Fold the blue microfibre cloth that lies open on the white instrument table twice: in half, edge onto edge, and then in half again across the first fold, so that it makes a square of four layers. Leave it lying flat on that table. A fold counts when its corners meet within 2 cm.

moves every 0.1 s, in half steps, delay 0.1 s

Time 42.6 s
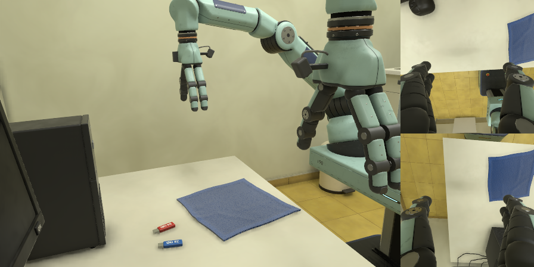C517 R491547500500600500529500404152t500408677i515590678m485590678e569503534 L552548364500600500470500596152t500592677i515409678m485409678e628491408

hold
R505502498500504500500t500504500i500497500m500497500 L501502509500504500500t500496500i500504500m500504500
R515506495500510500500t500507500i500493500m500493500 L501504524500510500500t500493500i500508500m500508500
R528512490499518502500t500510500i500490500m500490500 L503508545499518502500t500490500i500510500m500510500
R539518484497526501500t500510500i500490500m500490500 L505514561497526501500t500490500i500510500m500510500
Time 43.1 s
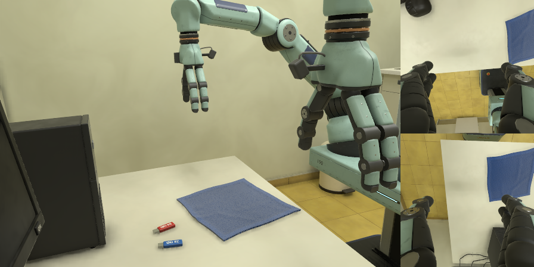C517 R494549499500600500522500403145t500415677i515583679m485583679e573499536 L552549368500600500477500597145t500585677i515417678m485417678e631488410

R552526478497534501500t500509500i500490500m500490500 L507520577497536501500t500491500i500510500m500510500
R558532474497540501500t500507499i500490499m500490499 L506526589497542501500t500493500i500510500m500510500
R561538473496544500500t500506499i500490499m500490499 L507530598497544501500t500494500i500511500m500511500
R561542473496546500500t500506500i500490500m500490500 L506532600497544501500t500494500i500511500m500511500
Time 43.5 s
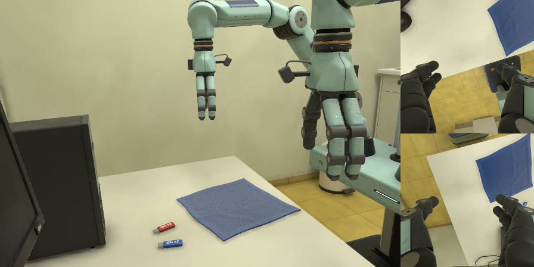C517 R506556493499600498495498400121t500426677i515570678m485570678e583489540 L554554386499600498506503600122t500575677i515430678m485430678e640482415

R558548474497548501500t500507500i500490500m500490500 L504538601497546501500t500493500i500511500m500511500
R556550475497548503500t500508500i500489500m500489500 L506542600497546501500t500493500i500511500m500511500
R553554476495548502500t500508500i500488500m500488500 L507546598497546501500t500492500i500511500m500511500
R548560479496546500500t500508500i500488500m500488500 L504550595497546501500t500492500i500511500m500511500
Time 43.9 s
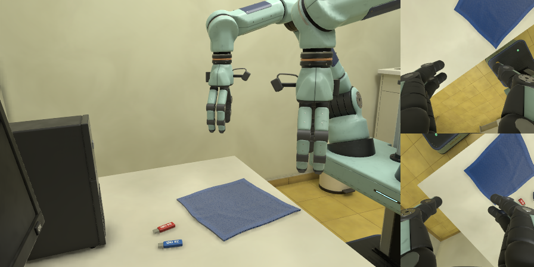C517 R518567488496600496460495408100t500435677i515557678m485557678e591483542 L555563408497600496539505592100t500566677i515443678m485443678e644479418

R544564477496546500500t500508500i500488500m500488500 L502558590499548502500t500491500i500512500m500512500
R540568477497548501500t500509500i500488500m500488500 L502564583499546502500t500491500i500512500m500512500
R534568481497546501500t500509500i500488500m500488500 L503568577497546501500t500491500i500512500m500512500
R528570484497544501500t500509500i500488500m500488500 L501574570497544501500t500491500i500512500m500512500
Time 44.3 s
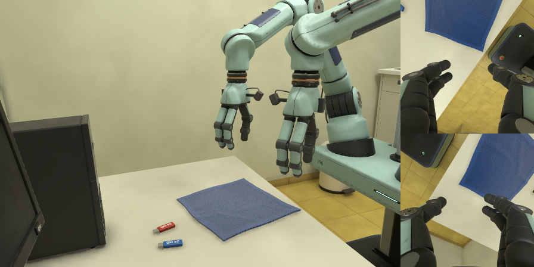C517 R526581483495600496432493427076t500445677i515543678m485543678e595482539 L555577426494600495568508573076t500555677i515457678m485457678e643478421

R521566487497542501500t500509500i500488500m500488500 L500578558500542500500t500491500i500512500m500512500
R516560487496538500500t500510500i500488500m500488500 L499574545500538500500t500490500i500512500m500512500
R510554491497528501500t500511500i500495500m500495500 L499564530499528502500t500489500i500506500m500506500
R509546495497516501500t500512500i500495500m500495500 L498556521499514502500t500489500i500506500m500506500
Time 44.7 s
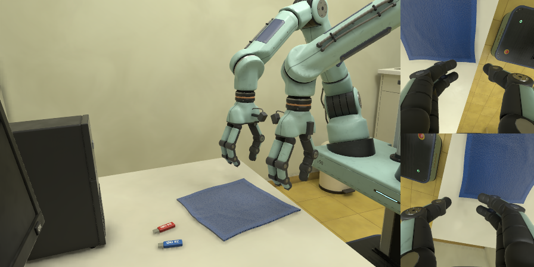C517 R530594481493600496415492448051t500456677i515530678m485530678e595483534 L555592436493600495585508551051t500544677i515470678m485470678e636480422

R507536494t500512500i500497500m500497500 L498546514t500489500
R503526497t500511500i500497500m500497500 L499536508502502501500t500489500
R501516498t500503499i500496499m500496499e499504487 L498524504t500496499i500504499m500504499
Rt500511496i500490497m500490497e502502490 Lt500489496i500509497m500509497
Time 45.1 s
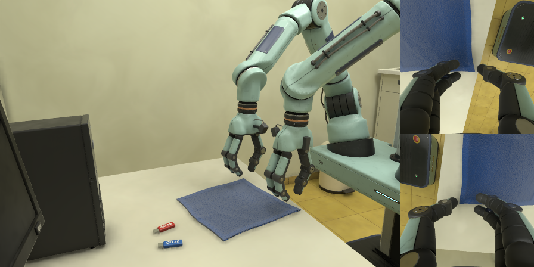C517 R530600480493600495414491451035t500469677i515527678m485527678e594484531 L555601438493600496587509549035t500531677i515474678m485474678e632482422

Rt500502500i500499500m500499500 Lt500497500i500499500m500499500
Rt500504500i500498500m500498500 Li500497501m500497501
Rt500509498i500495499m500495499
R501508498t500499501i500503501m500503501 L499506497
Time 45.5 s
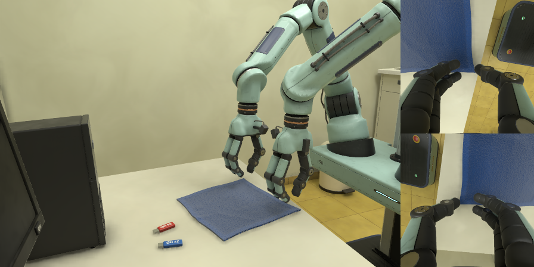C517 R530601480493600495414491450024t500475675i515522677m485522677e594484531 L555601438492600496587509549032t500528677i515474678m485474678e632482422

R502520496 L498520495
R502530496 L499530493
R499532497500502500500 L500532496
R500526500 L500528500
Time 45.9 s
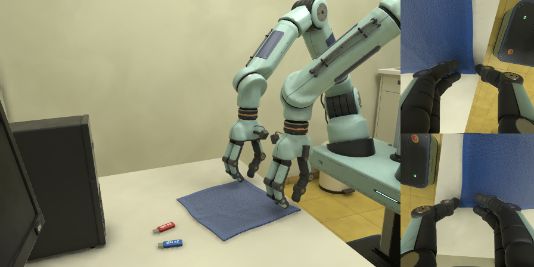C517 R531606479493600495413491451031t500472676i515525678m485525678e593486528 L554606437492600496587509549032t500528677i515474678m485474678e629484422

R500520500i500501500m500501500 L500520500
R500512500t500503500i500497500m500497500 L500512500t500495500i500504500m500504500
R498508499t500504500i500495500m500495500 L499510497t500495500i500505500m500506500
R495508496499500502500 L495510496497500503500i500506500
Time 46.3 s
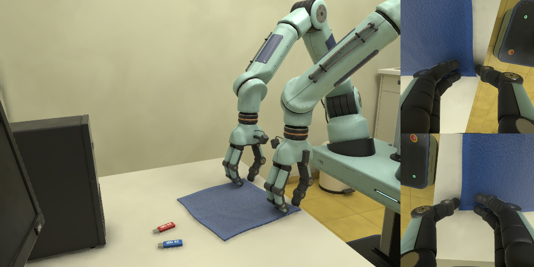C517 R531608480493600496413492451027t500474676i515524678m485524678e592487528 L555608437493600496587508549027t500526677i515476678m485476678e628485422

R492508494498500504500t500504501i500495500m500495500 L492510494496500505500t500495500i500506500m500506500
R489508495498500506500i500495500m500495500 L490510494496502505500i500506500m500506500
R489508495497500507500t500503501i500495500m500495500 L490510494497502507500t500496501i500506500m500506500
R489508495494500508500t500504500i500495500m500495500 L490510494496500509500t500496501i500506500m500506500
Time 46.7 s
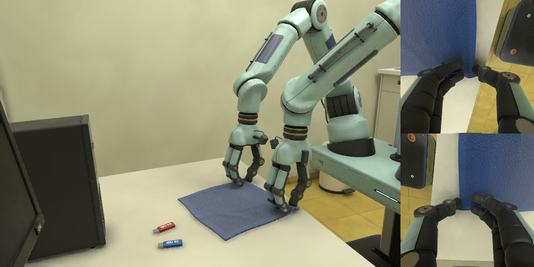C517 R529608479490599495413489451018t500478676i515518678m485518678e592487527 L553608436490599495587511548015t500521676i515483678m485483678e628484423

R491510496494500508500t500504500i500495500m500495500 L492510494494500508500t500496501i500506500m500506500
R491510496494500508500t500504500i500495500m500495500 L492510494494500508500t500496501i500506500m500506500
R493508497496500509500t500503501i500495500m500495500 L492510494494500508500t500496501i500506500m500506500
R493508497t500502501i500495500m500495500 Lt500497501i500506500m500506500
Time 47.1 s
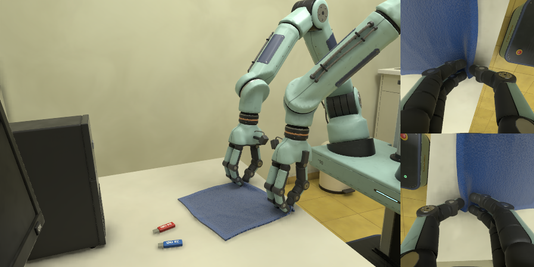C517 R528608478485598491414483452006t500484675i515512678m485512678e593486528 L552608436485598492586517548001t500514676i515490678m485490678e629483424

R494508498498500504500t500502501i500495500m500495500 L496510494t500497501i500506500m500506500
Rt500503501i500495500m500495500 L496510494t500496500i500507499m500506499
Ri500495500m500495500 L496510494t500495498i500506497m500506497
R494502500501500498500t500503501i500494500m500494500 L494504493t500483493i500515493m500515493
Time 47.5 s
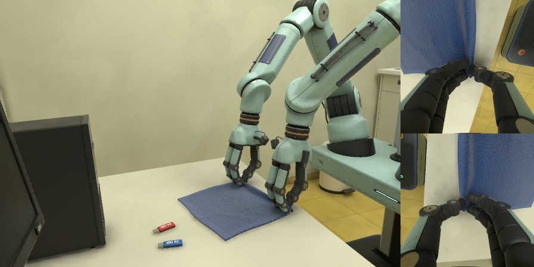C517 R528608477484598491414481452000t500486676i515509679m485508679e594485528 L551608436484598491586518548000t500513677i515493679m485493679e629483424

R493490497502500496500t500500501i500497499m500498499 L492494492501500498500t500474486i500522488m500523488
R487476495505500493500t500512495i500489495m500489495 L489476491503500493500t500471484i500525487m500525487
R480458490506500492500t500524488i500481490m500481490 L480456490506500490500
R474456485506500490500t500531483i500475487m500475487 L473454487506500490500
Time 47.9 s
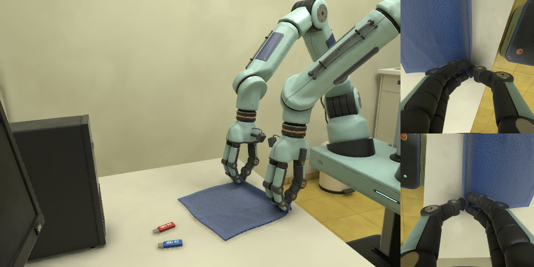C517 R525603476488599493414486451000t500487677i515506678m485506678e592487528 L549603434488599494586513549000t500512676i515494678m485494678e629484422

R470464483506500490500 L470464483506500490500
R475478487504500491500 L476478486504500491500
R487490495
hold
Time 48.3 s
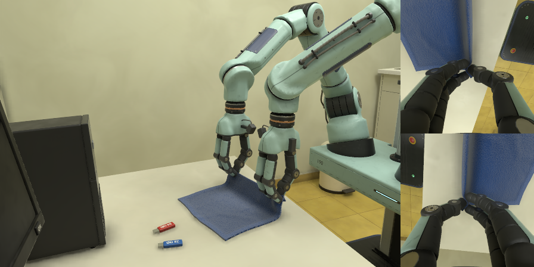C517 R521598474495600496413493451000t500487677i515505678m485505678e588490525 L544598431494600497587506549000t500512676i515494678m485494678e625486421

hold
hold
hold
hold
R497500501
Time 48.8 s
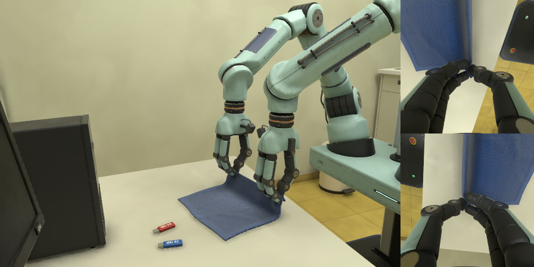C517 R521597474494600496413493451000t500487677i515505678m485505678e589490525 L544598431494600496587507549000t500512676i515494678m485494678e626486421

R497502501 L500500500
hold
hold
hold
R482490492 L484492491
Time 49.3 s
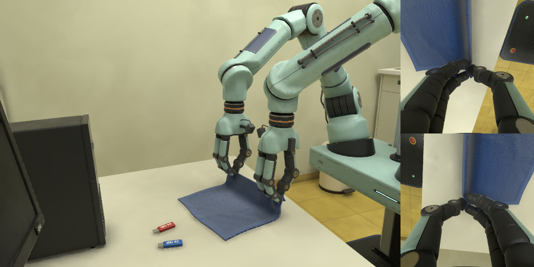C517 R520598474494600496413493451000t500487677i515505678m485505678e588490525 L544598431494600496587507549000t500512676i515494678m485494678e626486421

R462482482503500499500 L465482481501500498500
R442484472503500497500 L445484471502500496500
R432490465502500494500 L434490466502500496500
R428498466502500496500 L430498465502500496500
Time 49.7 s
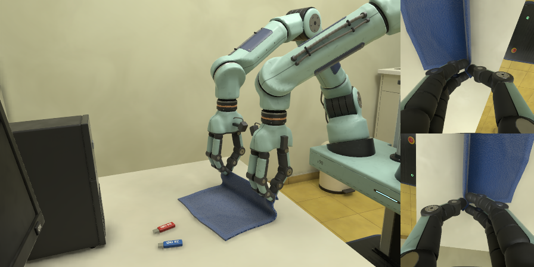C517 R512595469496600498413495451000t500487677i515505678m485505678e581498519 L536595427496600497587505549000t500512676i515494678m485494678e618491421

R431510467502500496500 L433508468502500496500
R436520467 L439520468502500496500
R441532471503500499500 L442532472
R449538477503500499500 L452538476503500499500
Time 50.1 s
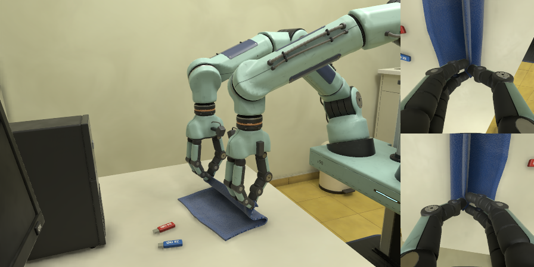C517 R497597462499600499413498451000t500487677i515505678m485505678e570516511 L522597420499600499587502549000t500512676i515494678m485494678e606502421

R464536483501500498500 L468536483503500499500
R479526489t500528484i500478488m500478488 L480526490t500473485i500522488m500522488
R491512496t500516491i500491494m500491494 L493512497t500485491i500510493m500510493
R496500498t500497498i500510499m500510499 L498500499t500504498i500491498m500490498
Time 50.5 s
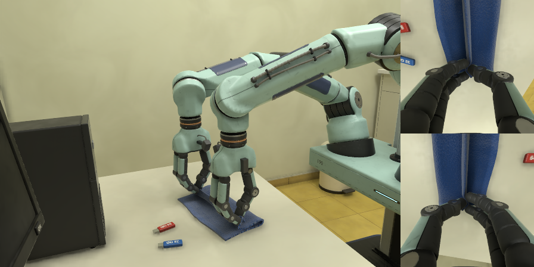C517 R491604459500600500413500451000t500487677i515505678m485505678e565528508 L516604417500600500587500549000t500512676i515494678m485494678e601508420

Rt500486500i500521500m500521500 Lt500515500i500480500m500480500
Rt500483501i500522501m500523501 Lt500518502i500479501m500478501
Rm500516501 Li500484501
Rt500495500i500506500m500506500 Lt500505501i500494501m500494501
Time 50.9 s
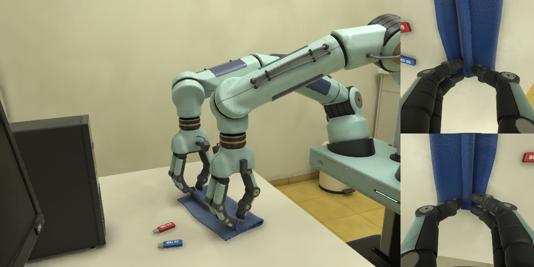C517 R490604459500600500413500451028t500474676i515524678m485524678e565528508 L516604417500600500587500549028t500526676i515476678m485476678e601508420

Ri500501500 Li500499500
Ri500499500m500499500 Lt500499500m500501500
R503500499 Li500501500
hold
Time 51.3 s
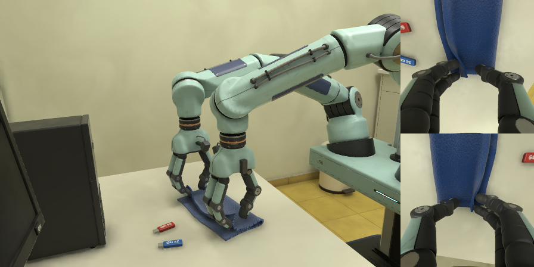C517 R491604459500600500413500451033t500472676i515527678m485527678e565528508 L516604417500600500587500549033t500528677i515473678m485473678e601508420

R503498499 Lm500501500
hold
hold
R500488500 L500494500
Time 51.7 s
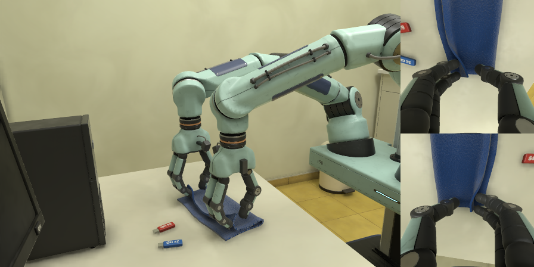C517 R491603459500600500413500451033t500472676i515527678m485527678e565527508 L516604417499600500587500549032t500528677i515473678m485473678e601508420

R499474502 L500488500
R497456507500508500500 L500478500
R494444515497522501500 L502472501500504500500
R488434530497546503500 L503468499499526502500e514492488
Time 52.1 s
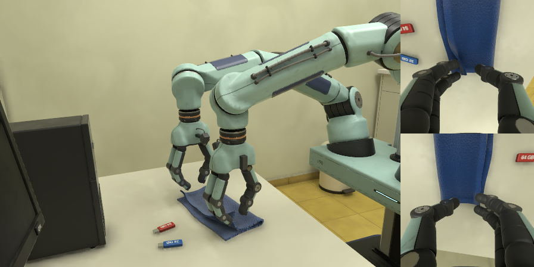C517 R490595460500600499409499457033t500472676i515527678m485527678e566525509 L516600417499600500588500548032t500528677i515473678m485473678e602506420

R482430544497568503500 L504466500500552504500e519490480
R476438557496578500500 L505466498501572507500
R471450566496578500500 L505468498503582508500
R468462571496576500500 L509470495503584508500
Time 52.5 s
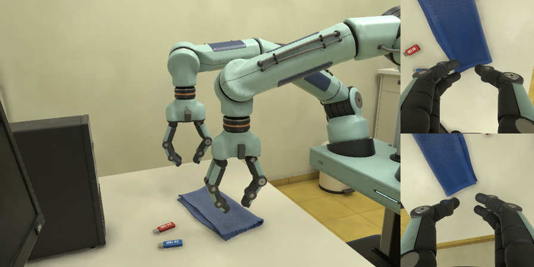C517 R485582472497600497400497510033t500472676i515527678m485527678e566519515 L516592417495600502600505502032t500528677i515473678m485473678e607504416

R468470573496576500500 L514476493503584508500
R465476579497576501500 L513494495503586508500
R465480581497578501500 L512516496502588510500
R466486572497570503500 L508528497503580508500
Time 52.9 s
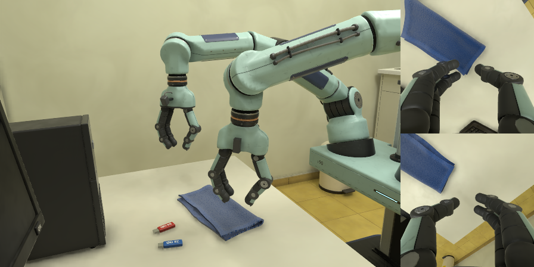C517 R478577488495600496421498562033t500472676i515527678m485527678e565515522 L519591416492599508581511443032t500528677i515473678m485473678e611503409

R472492562497560503500 L505526498503568508500
R480494548497546501500 L503520499502552505500
R485496535499534502500 L501514498501538503500
R491498518500518500500 L500508500501522503500
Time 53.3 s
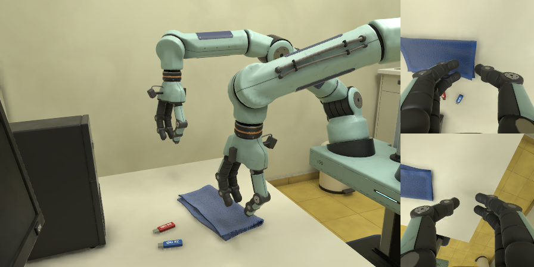C517 R473575499492600497448499586033t500472676i515527678m485527678e564514526 L520596416493599513551515416032t500528677i515473678m485474678e611506404

R497500507500506500500
L500500500
hold
L500500500
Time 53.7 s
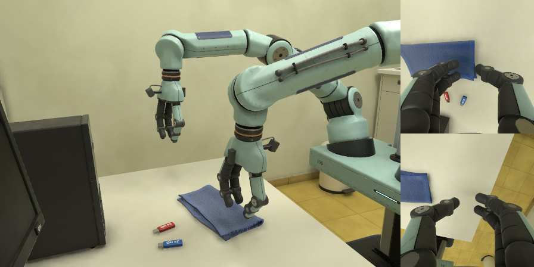C517 R473575500492600497451499587033t500472676i515527678m485527678e563514526 L520596416492599514548516414032t500528677i515473678m485474678e612506404

L497516503
L495536507
L495548507
L497548503500498500500
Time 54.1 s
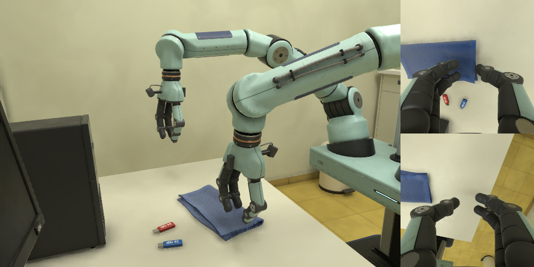C517 R473575500492600497451499587033t500472676i515527678m485527678e563514526 L519602416492599513548515414032t500528677i515473678m485474678e609509404

L500538500
L500526500t500499500i500501500m500501500
L500512500t500495500i500505500m500505500
L499510502502500501500
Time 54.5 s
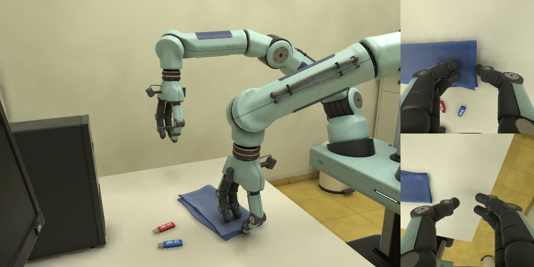C517 R473575499492600497451499587033t500472676i515527678m485527678e563514526 L519607416492599513549515414030t500526676i515474678m485475678e608511403

R498502499 L498510506504500502500t500496500i500505500m500505500
L497510507507500503500t500496501i500505500m500505500
L496508509511500505500t500496501i500505500m500505500
L496508509510500506500i500505500m500505500
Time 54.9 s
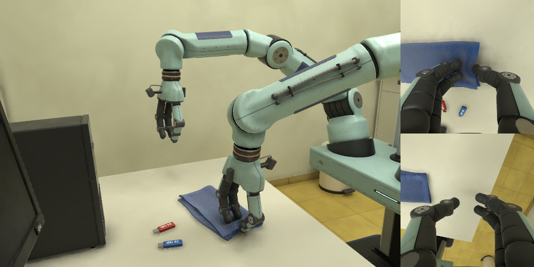C517 R473575499492600497451499587033t500472676i515527678m485527678e563514526 L518607417490598517549519415017t500520676i515481678m485481678e609511401

L496508509512500507500t500496501i500505500m500505500
L497508507512500507500t500497501i500505500m500505500
L498508506t500497501i500505500m500505500
L498508506504502502500t500497501i500505500m500505500
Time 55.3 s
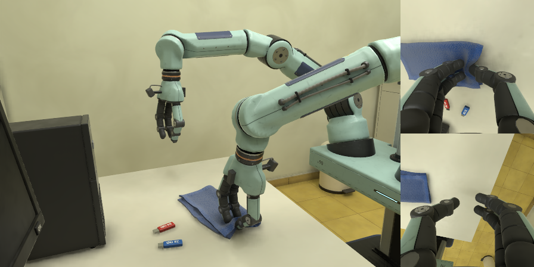C517 R473575499492600497451499587033t500472676i515527678m485527678e563514526 L517608419486596523548527417006t500514676i515485678m485486678e611512399

L497506507t500496501i500506500m500506500
Lt500496500i500506499m500506499
L498508504t500501500i500507499m500507499
L498508504i500508499m500508499
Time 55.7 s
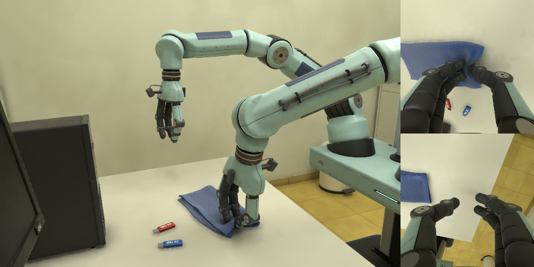C517 R473575499492600497451499587033t500472676i515527678m485527678e563514526 L517607419486596523548527416002t500513677i515488679m485488679e611512399

L498498506499500497500t500499500i500503499m500503499
L497486507493500495500t500489496i500508496m500508496
L492468514486500492500t500477489i500516491m500516491
L486454524480500490500t500468482i500524487m500524487
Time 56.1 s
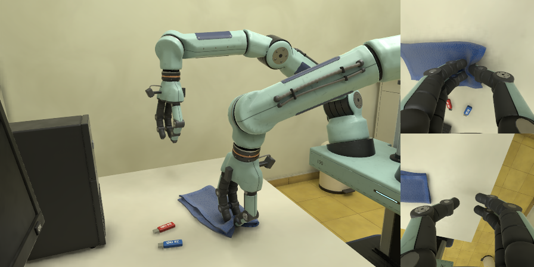C517 R473575499492600497451499587033t500472676i515527678m485527678e563514526 L516604421489598519548521415000t500513677i515491678m485491678e608511403

L483456532479500489500
L483466530480500490500t500470484i500522489
L489480521488500493500t500471484
hold
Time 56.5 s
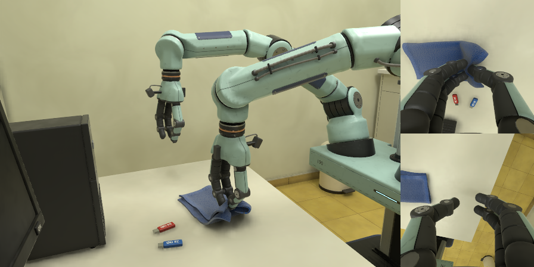C517 R473575499492600497451499587033t500472676i515527678m485527678e563514526 L513597427496600506549507413000t500512676i515492678m485492678e602509414

hold
hold
hold
L491490516498500499500
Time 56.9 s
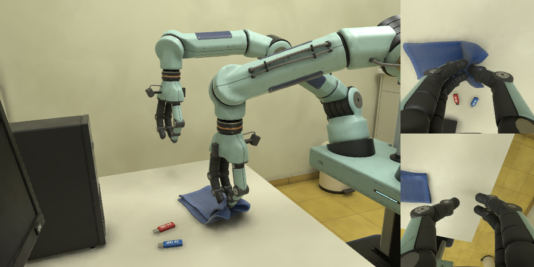C517 R473575499492600497451499587033t500472676i515527678m485527678e563514526 L513597427497600506549507413000t500512676i515492678m485492678e602509414

L482480534
L471476555496500498500
L464484567494500498500
L460498576494500498500
